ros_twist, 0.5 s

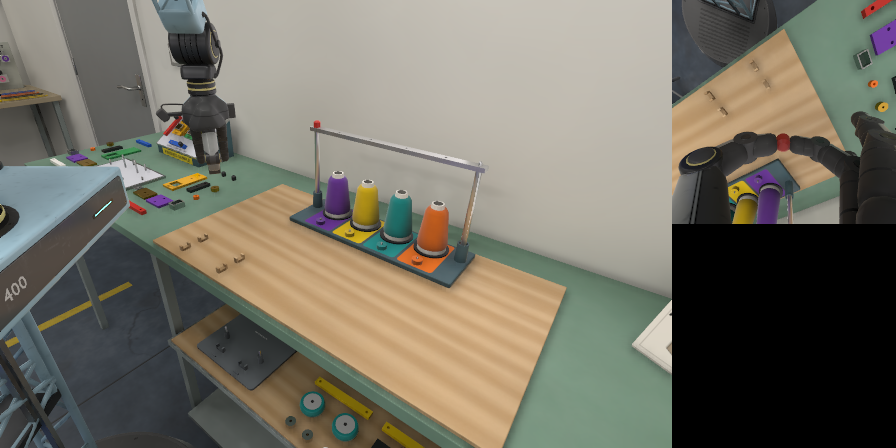R 267 473 178, 1 0 -100, -28 96 0, 12, tips 0 -19 157, 30 96 176, 0 15 159, -30 96 175. Base. Camera 531 -416 526, 3 87 -49, 100 -3 2

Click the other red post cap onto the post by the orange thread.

twist: {linear: {x: 0.179, y: -0.052, z: 0.121}, angular: {x: 0.01, y: 0.00, z: -0.30}}
gripper: {position: 0.000}
thumb: {thumb_x: 0.000, thumb_y: 0.000, thumb_z: 0.000}
index: {index_x: 0.000, index_y: 0.000, index_z: 0.000}
middle: {middle_x: 0.000, middle_y: 0.000, middle_z: 0.000}
ring: {ring_x: 0.000, ring_y: 0.000, ring_z: 0.000}
cmd_vel: {linear: {x: 0.000, y: 0.000}, angular: {z: 0.000}}
